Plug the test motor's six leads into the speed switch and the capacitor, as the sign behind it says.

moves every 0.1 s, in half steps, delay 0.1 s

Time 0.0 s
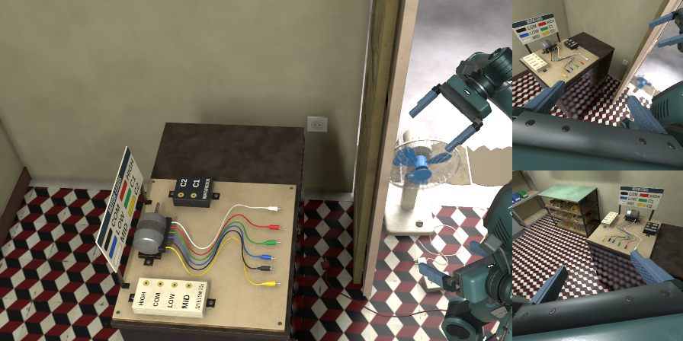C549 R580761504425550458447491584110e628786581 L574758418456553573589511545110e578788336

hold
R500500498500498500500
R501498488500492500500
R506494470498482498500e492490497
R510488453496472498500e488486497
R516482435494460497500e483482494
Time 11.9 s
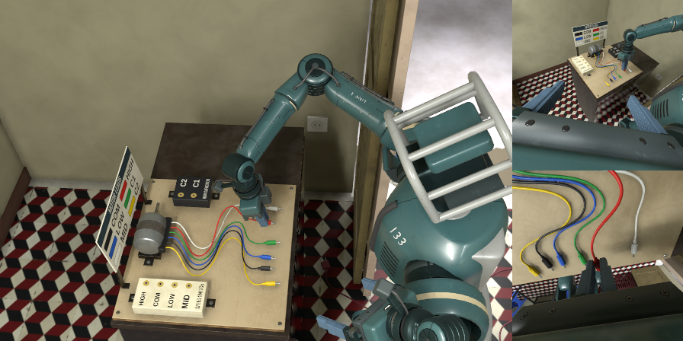C549 R483836497521598496507503600010e519758552 L524758395438553558573511568110e550788318

R441464452499494540500e495468477
R434470448499494540500e490468469
R430474447499496540500
R426478445499496540500
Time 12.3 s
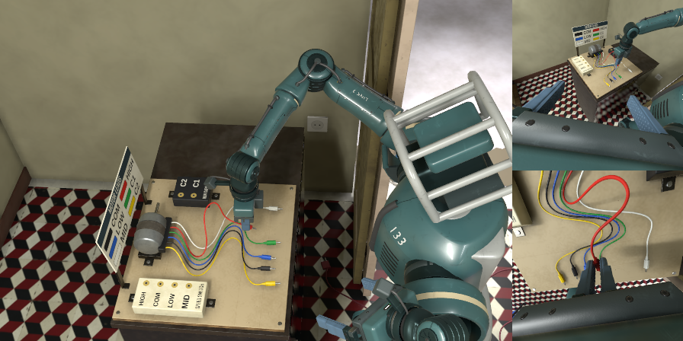C549 R471828488493600496502504600010e518751547 L524758395438553558573511568110e550788318

R424482442499496542500
R424486442499494542500
R426490445499494542500e480492451
R426494447499496542500
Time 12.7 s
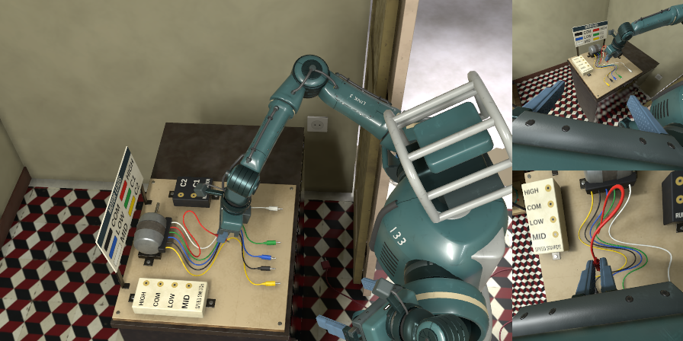C549 R456824476465593495497505600010e514749539 L524758395438553558573511568110e550788318

R426498447499496542500
R429502451499494540500
R433506454501494540500
R440508460501496542500
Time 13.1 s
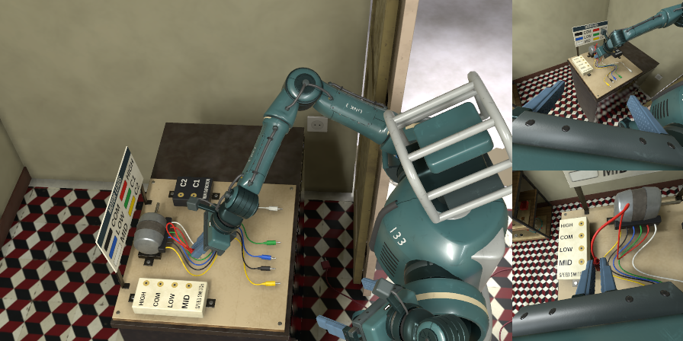C549 R441823465440579492493504600010e509750528 L524758395438553558573511568110e550788318

R446512463499496542500
R451514472499494542500
R458518479499494538500
R473514487499496528500
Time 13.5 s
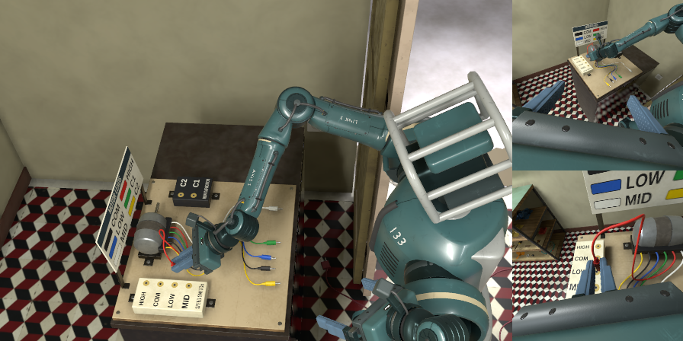C549 R429825457420559490489501599010e505758521 L524758395438553558573511568110e550788318

R487510492498498516500
R494506499
hold
hold
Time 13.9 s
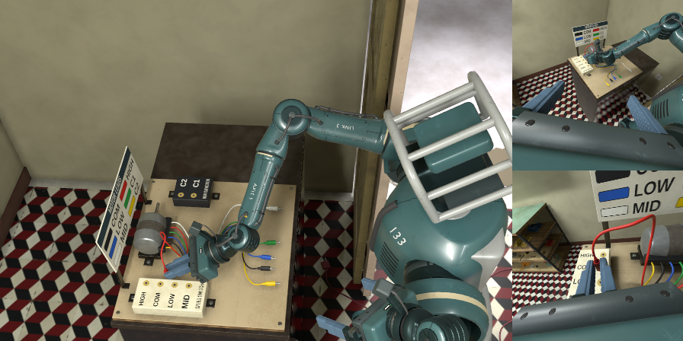C549 R425828456413547489487501599010e503764520 L524758395438553558573511568110e550788318

hold
R483500504
R467500508
R452504512
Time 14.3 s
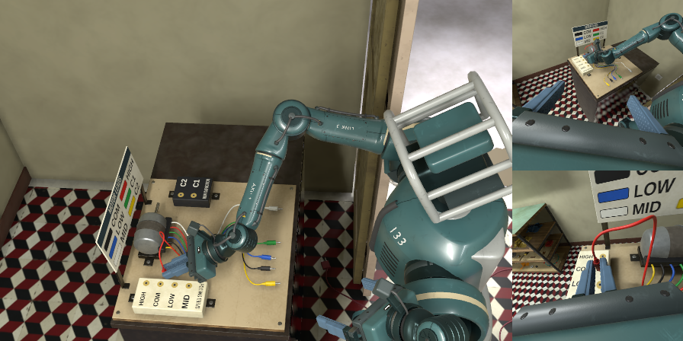C549 R423828456413547489488500599010e503765519 L524758395438553558573511568110e550788318

R448508512500500502500
R453512506
R464514502
R478510501
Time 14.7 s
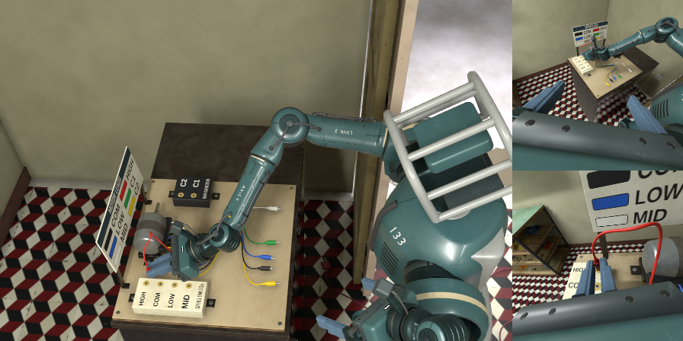C549 R413830458412547489488501599010e502768517 L524758395438553558573511568110e550788318

R490504501
R498502500
hold
hold
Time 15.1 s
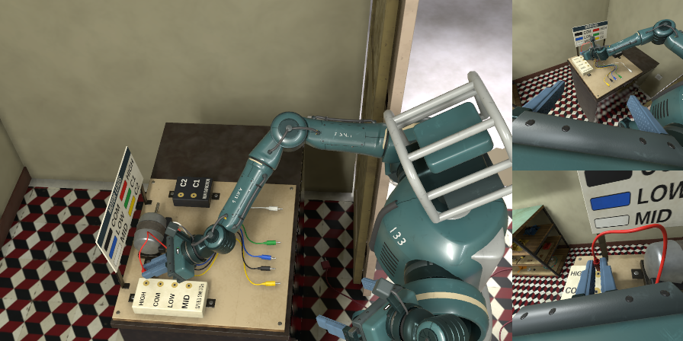C549 R411831458412547489488500599010e502770515 L524758395438553558573511568110e550788318

hold
R499500496
R497502492500500498500
R497506490
R499508494
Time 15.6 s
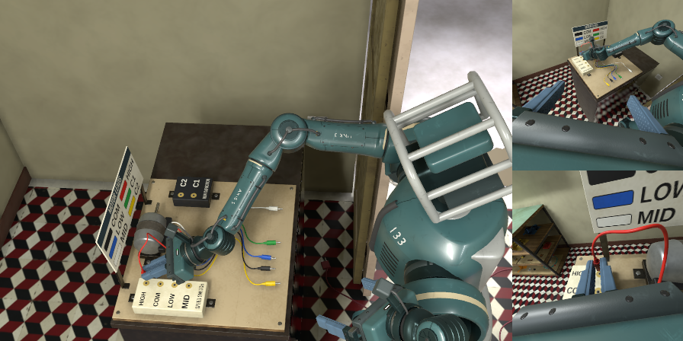C549 R411831457413547489488501599010e502771514 L524758395438553558573511568110e550788318

R500510498
R500510500
R500512500
R500514500e499502492
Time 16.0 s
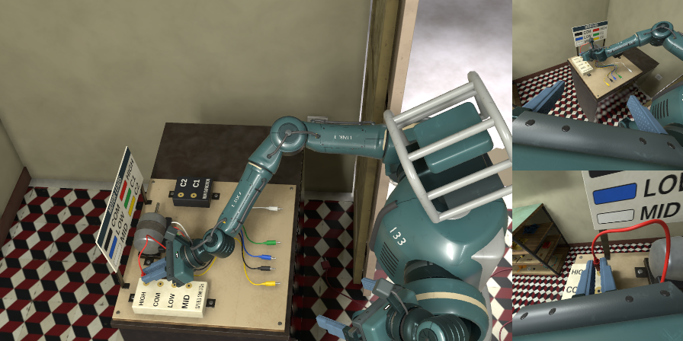C549 R411833457413547489488501599010e501772513 L524758395438553558573511568110e550788318

R500512500e499500492
Re500498496
R500506500500500498500
hold
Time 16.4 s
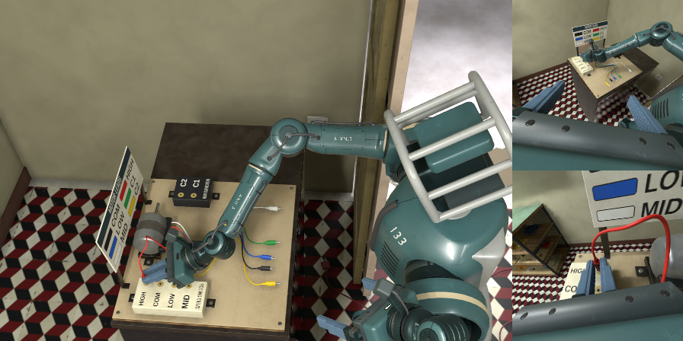C549 R411835457412547489488500599010e501772512 L524758395438553558573511568110e550788318

hold
R500514500e500516504
R500524500e500524504
R502530500e499532508
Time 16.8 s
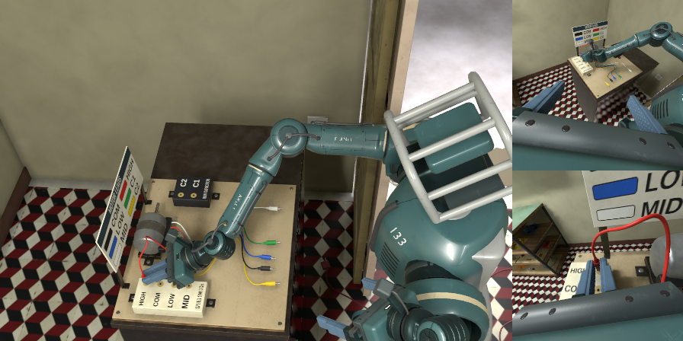C549 R411835457412547489488500599010e501773512 L524758395438553558573511568110e550788318

R502530498e500532504
R502534498
R502536498
hold
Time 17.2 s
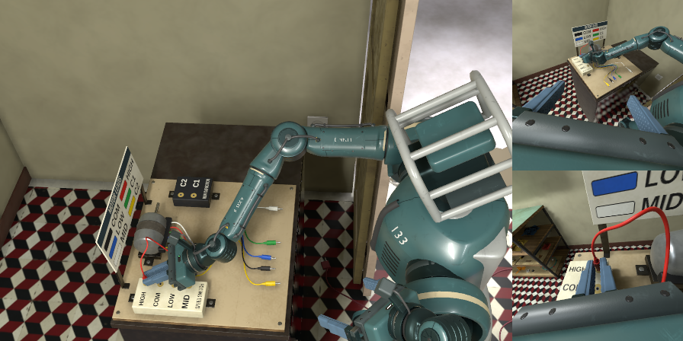C549 R411837457411545489488500599010e501777514 L524758395438553558573511568110e550788318

hold
hold
R502514500
R500502500
R500498500
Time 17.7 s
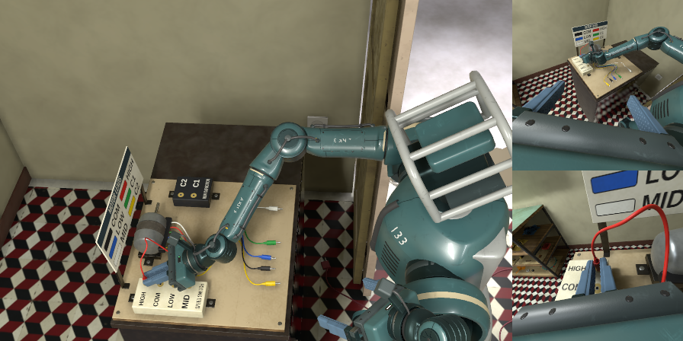C549 R411837457411545489488500599010e501778514 L524758395438553558573511568110e550788318

hold
hold
R500498500500500500511
R500500500
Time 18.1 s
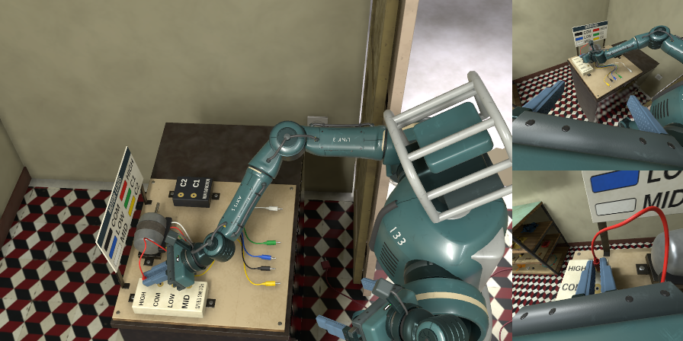C549 R410837457413547489488500599010e501776514 L523758395438553558573511568110e550788318

hold
hold
hold
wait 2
R514488502501502490500
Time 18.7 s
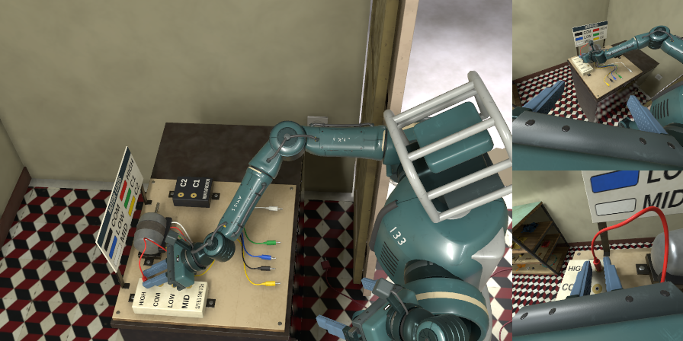C549 R410837457413547489488500599021e501776514 L524758395438553558573511568110e550788318

R530478506501502478500
R541470507502502470500
R549476508502502464500
R554480503505504462500
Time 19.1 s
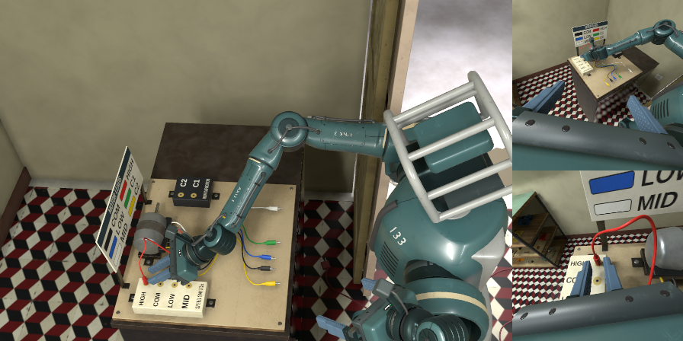C549 R416833457419558490489501599021e502769516 L524758395438553558573511568110e550788318

R560484503503504462500
R564486502503502462500
R566488504503502460500
R568492500503502460500e507476505
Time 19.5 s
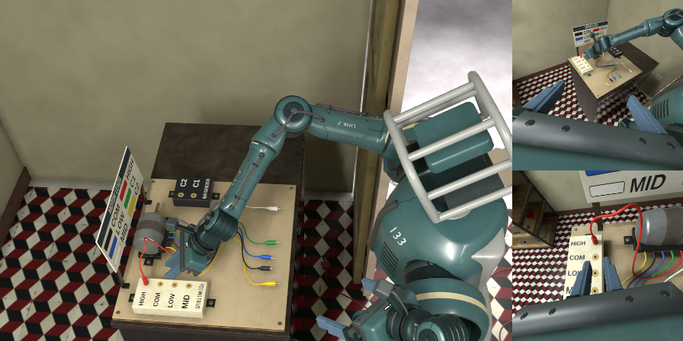C549 R428829458437577492490502600021e504760518 L524758395438553558573511568110e550788318

R570494501503504462500
R572498501503504462500
R572498501503502462500
R572502501503502462500
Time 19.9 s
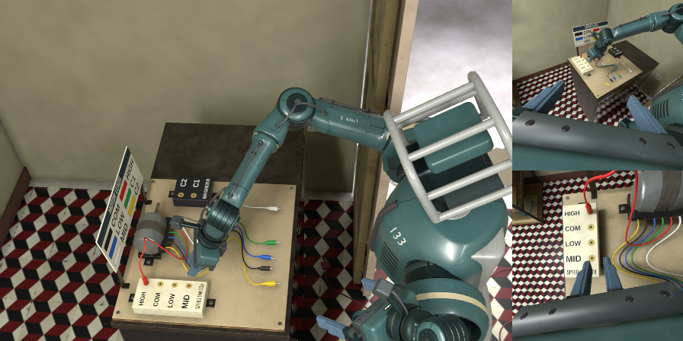C549 R442827458460592495492503600021e505756520 L524758395438553558573511568110e550788318

R572504501503502462500
R571508499503504462500e499504496
R568510500503504462500e497504494
R567512498503502462500
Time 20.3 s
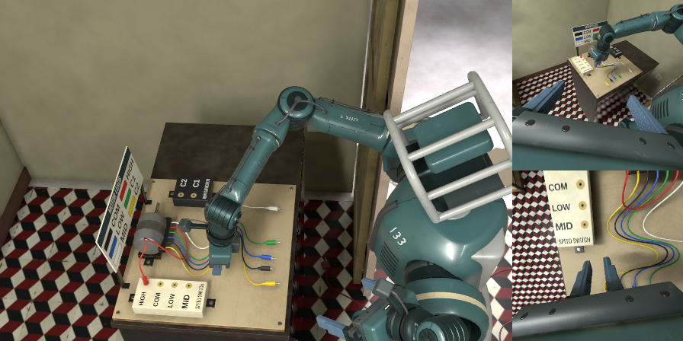C549 R457828458486599496494503600021e505757521 L524758395438553558573511568110e550788318

R564514500503502462500
R561516499505502462500
R557518499505502462500
R553522498503502462500
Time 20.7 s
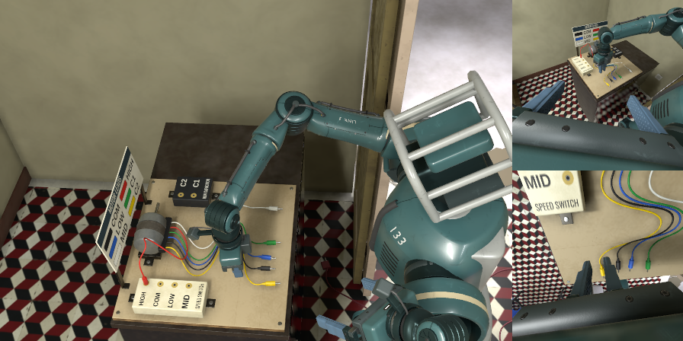C549 R471831458513599499496502600021e504760519 L524758395438553558573511568110e550788318

R548524500503504462500e494532487
R542526501502504464500e491534479
R534528500502502466500e493538479
R522524499501500476500
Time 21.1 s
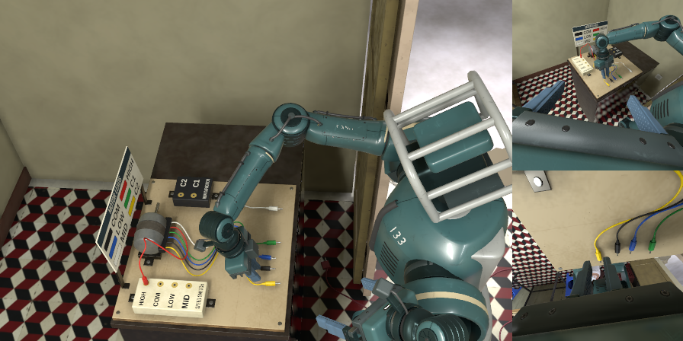C549 R481836458539592500498501600021e502767516 L524758395438553558573511568110e550788318

R512516499
R504508500500500498500
hold
hold
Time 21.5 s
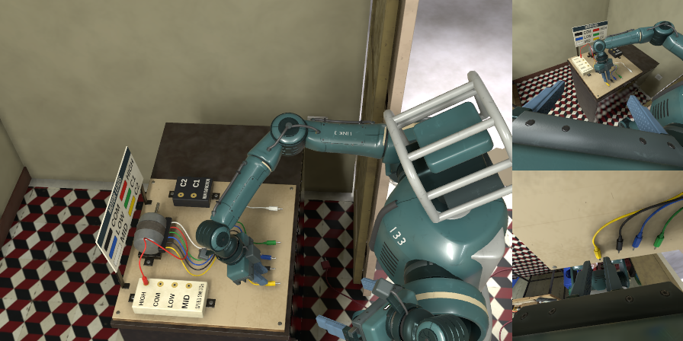C549 R484839458549587500498500600021e501772514 L524758395438553558573511568110e550788318

R500500500
R502502500
R508520501
R514538502500502500500
R514544502
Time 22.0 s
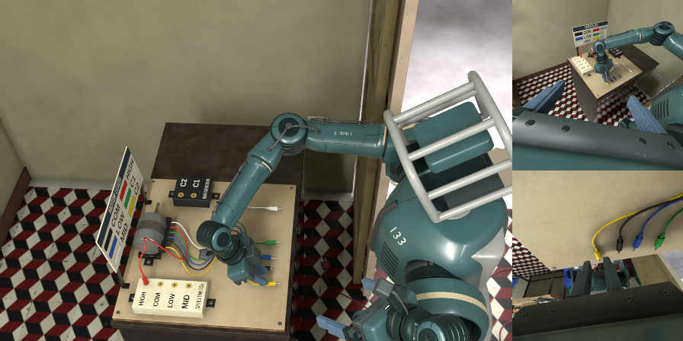C549 R485841458549587500498500600021e501773515 L524758395438553558573511568110e550788318

R512536501
R508520501
hold
hold
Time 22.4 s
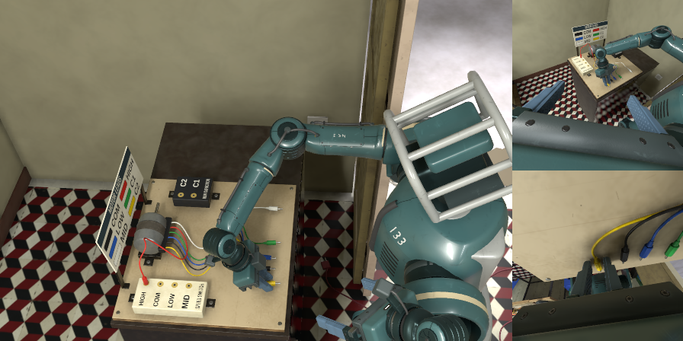C549 R487848458549587500499500600021e501776516 L524758395438553558573511568110e550788318

R502502500500500500479
hold
hold
hold
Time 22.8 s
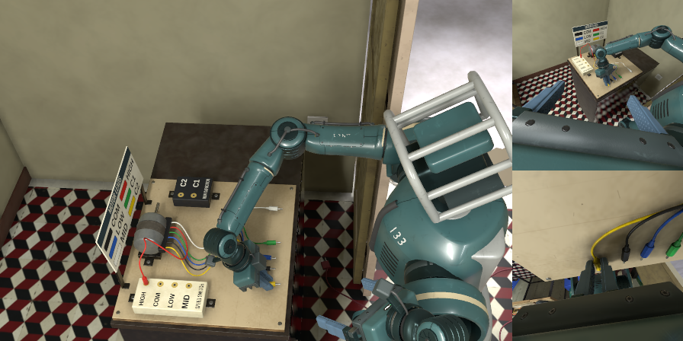C549 R487848458549587500499501600011e501776516 L524758395438553558573511568110e550788318

R500502502
hold
hold
R495480505501500510500e503468510
R490458513499498524500
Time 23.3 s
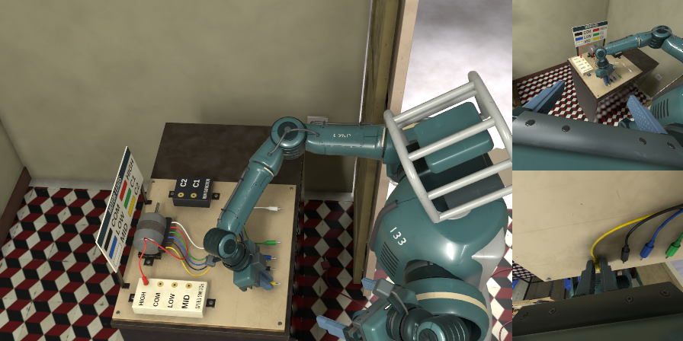C549 R487848458548588500499500600010e501776516 L524758395438553558573511568110e550788318

R483442522498498534500
R478444534497498538500
R468448544497498538500
R465452554497496538500
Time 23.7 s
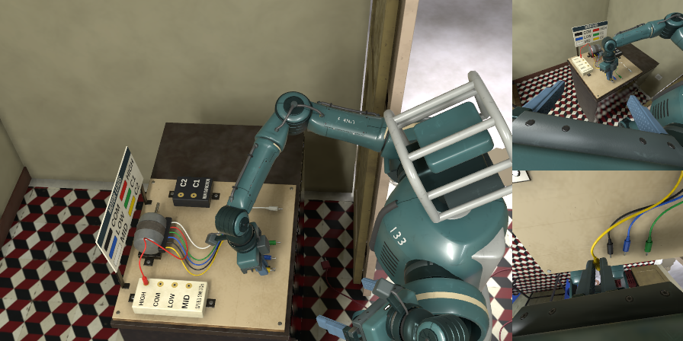C549 R483836463525597499498501600010e504764525 L524758395438553558573511568110e550788318

R462458564497496538500e538452567
R459464572497496540500
R454470577497498540500
R452474581497498540500
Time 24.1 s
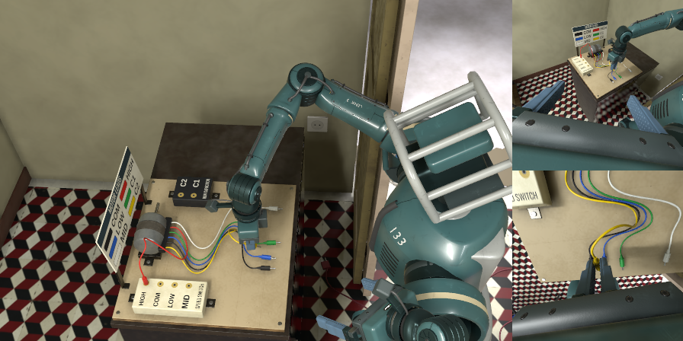C549 R475828477497600497495503600010e512755539 L524758395438553558573511568110e550788318

R450478582497498540500
R449484584497496540500e554498569
R449488584497496540500
R449490584497498540500
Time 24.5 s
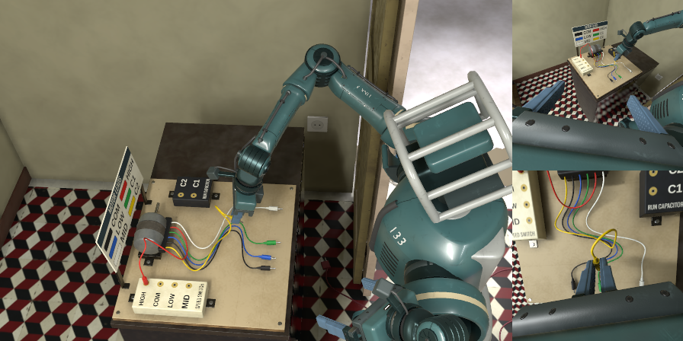C549 R464824494468595495493503600010e522753554 L524758395438553558573511568110e550788318

R448496582497498540500
R448500578497498540500
R449504570497498540500
R454506565497498540500
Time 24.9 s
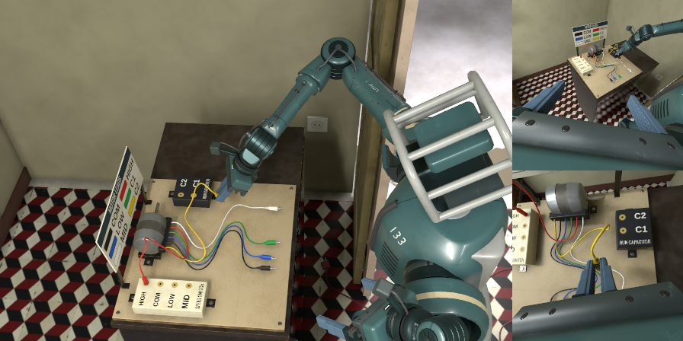C549 R454823511443582492491503600010e534758567 L524758395438553558573511568110e550788318

R455508557499498540500
R458510547499496542500
R461514536497496542500
R467516524497498538500
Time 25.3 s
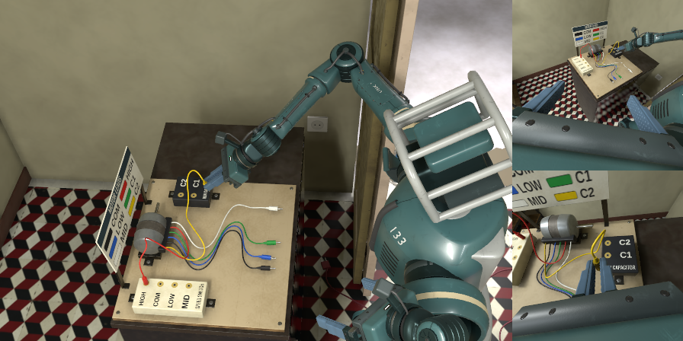C549 R445825523422562490488501599010e541767574 L524758395438553558573511568110e550788318

R476514513499498528500
R487510504498498516500
R494506499
R498502500
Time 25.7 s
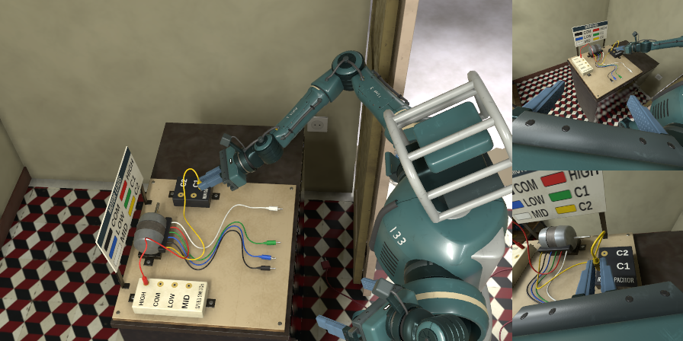C549 R441828525413548489487500599010e543776576 L523758395438553558573511568110e550788318

hold
hold
R475498509
R447498518
R435504518
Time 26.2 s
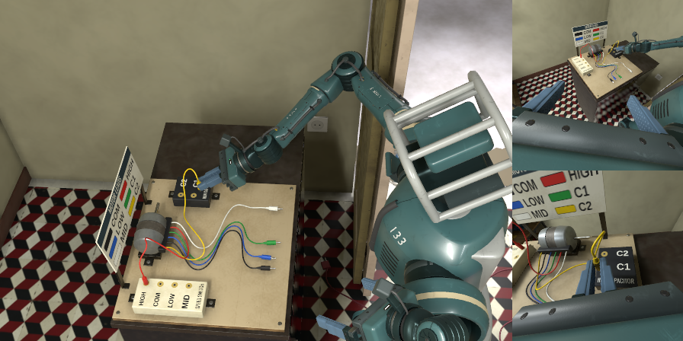C549 R439828526413548489487500599010e542776575 L524758395438553558573511568110e550788318

R440510513
R461510507
R482506502502500502500
R496504501
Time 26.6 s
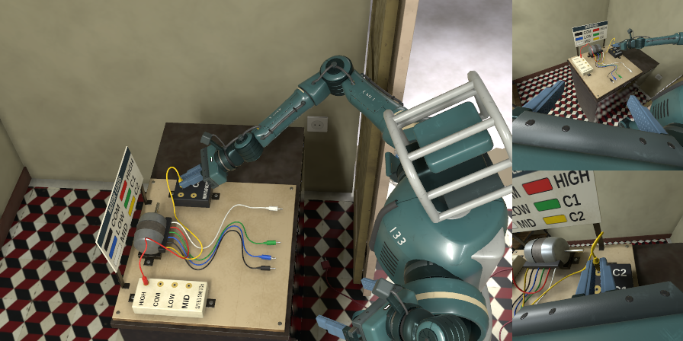C549 R427829529413548488487501599010e535776571 L523758395438553558573511568110e550788318

hold
hold
hold
R499504494
R497508490
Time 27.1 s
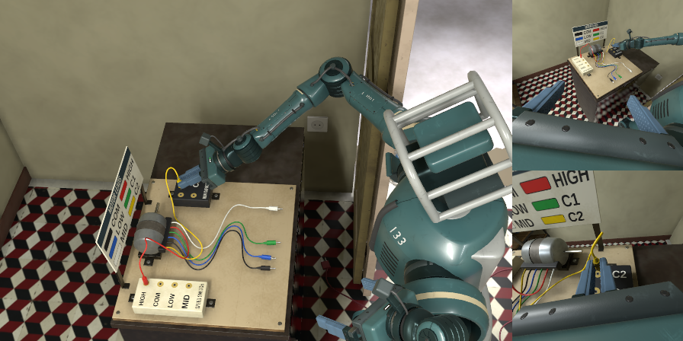C549 R427830529413547489487500599010e535777570 L524758395438553558573511568110e550788318

R497510488
R499510492
R499510496
R500510500
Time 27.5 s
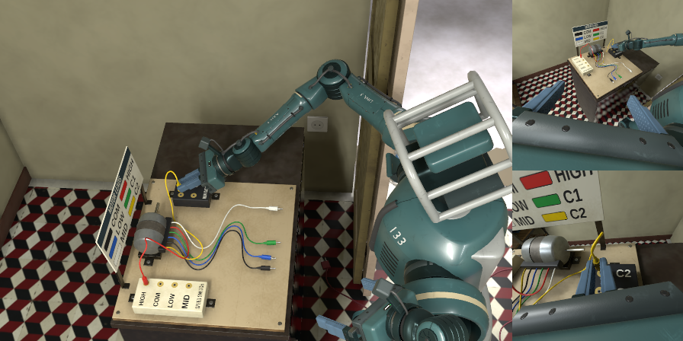C549 R426832527413547489487500599010e533778569 L523758395438553558573511568110e550788318

R500514500
R500514500
R500510500
hold
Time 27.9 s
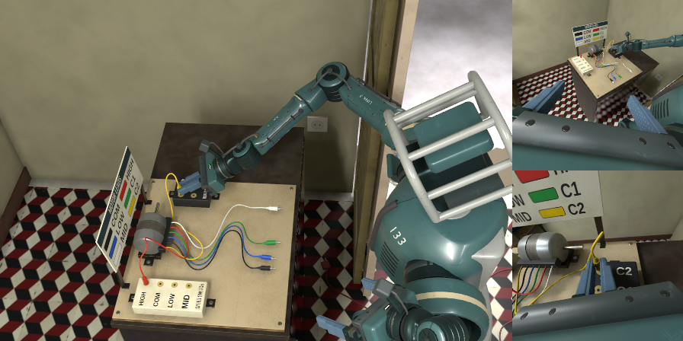C549 R426834527412547489487500599010e533780569 L524758395438553558573511568110e550788318

hold
R500514500
R500522500
R500528500
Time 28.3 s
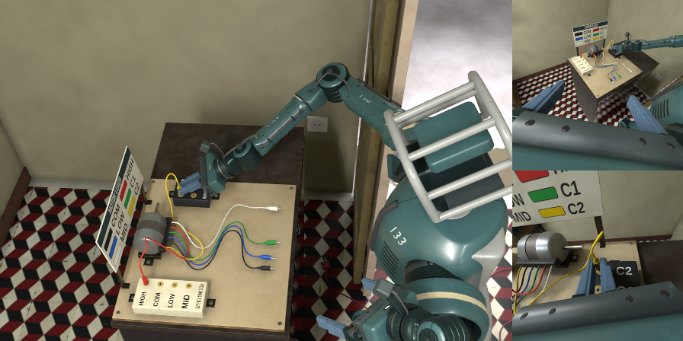C549 R426835527412547489487500599010e533781569 L524758395438553558573511568110e550788318

R502530500
R502532500499500496500
R502530500
R502528500
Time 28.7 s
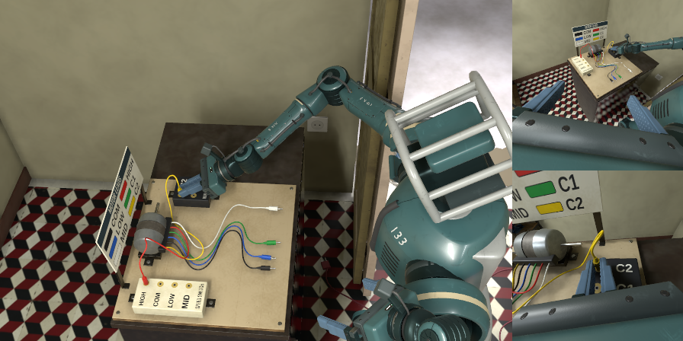C549 R426837527412545489487500599010e533783569 L524758395438553558573511568110e550788318

hold
hold
R502514500
R500502500
R500498500
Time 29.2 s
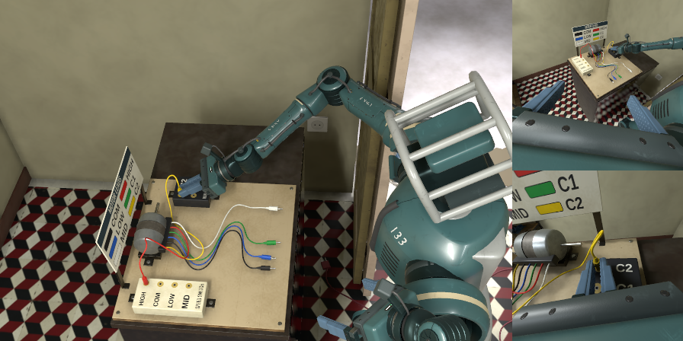C549 R426837527412546489487500599010e533783569 L524758395438553558573511568110e550788318

hold
R502498500
hold
R502498500500500500511
R500500500
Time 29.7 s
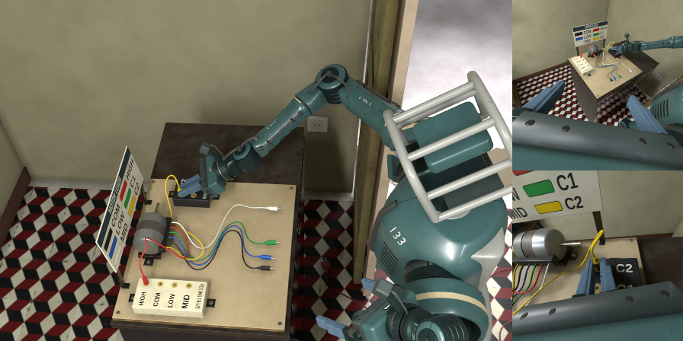C549 R426837527413547489487500599010e533782569 L523758395438553558573511568110e550788318

hold
hold
hold
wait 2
R514488498501502488500
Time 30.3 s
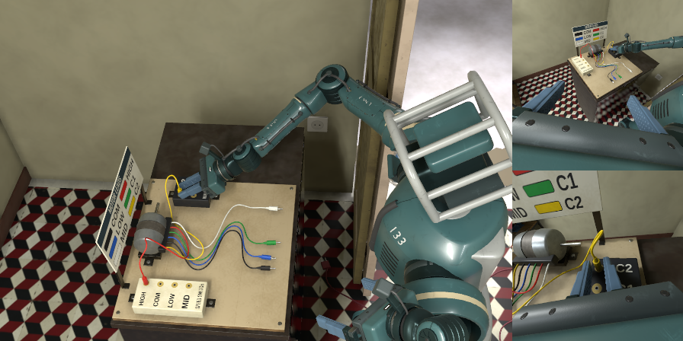C549 R426837527413547489487500599021e533782569 L524758395438553558573511568110e550788318

R531474496501504476500e495424495
R540466487502504466500e495408491
R545474477503504462500e494430487
R549480466501504458500e495456489
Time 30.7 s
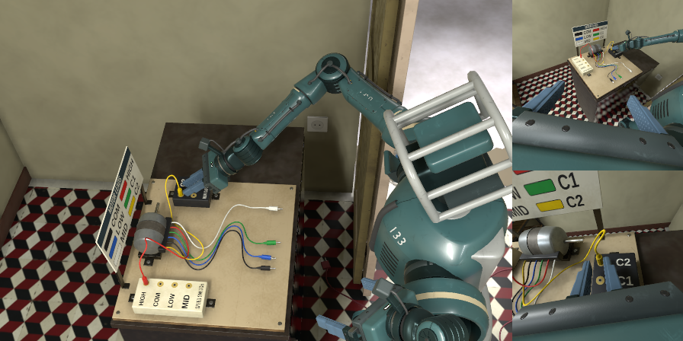C549 R431833526420559490489502599021e532770568 L524758395438553558573511568110e550788318

R552484456501504458500e490464485
R555484444501504458500e479466475
R556488438501504458500e474466469
R554490434501504458500
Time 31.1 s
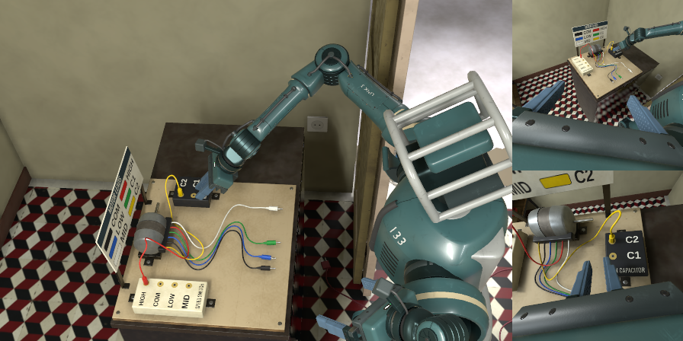C549 R441829517440580493492503600021e530761565 L524758395438553558573511568110e550788318

R555494432501504458500
R555496428501504460500
R555502426503504460500
R555506426503504460500
